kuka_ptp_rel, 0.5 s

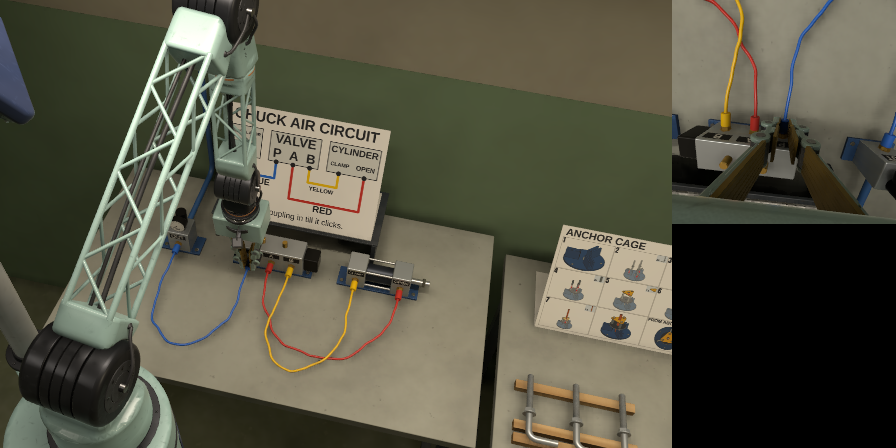R joints -33 54 129 -6 -9 -2, 538 331 64, 8 7 -99, -64 77 0, 15. Torso joints 347. Base. Camera -17 -640 1563, 42 48 -77, 79 -61 5

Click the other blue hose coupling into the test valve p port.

PTP_REL {A1 0.10, A2 -0.06, A3 0.50, A4 -0.49, A5 -0.49, A6 0.35}
GRIP(0.0)
